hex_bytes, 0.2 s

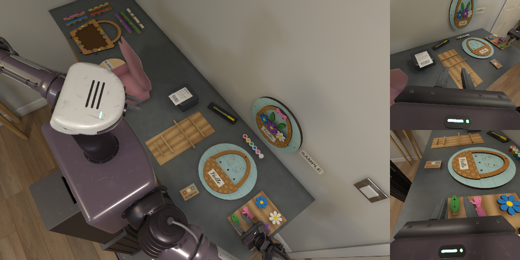R 247 1148 164, -47 59 66, 81 0 58, 40. L -221 954 636, 86 52 -1, -1 0 -100, 30. Base. Camera 2063, 4 88 47, 100 -4 0

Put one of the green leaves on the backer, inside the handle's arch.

7C17E98E9800800800A1C800800800800800800BA0800800800
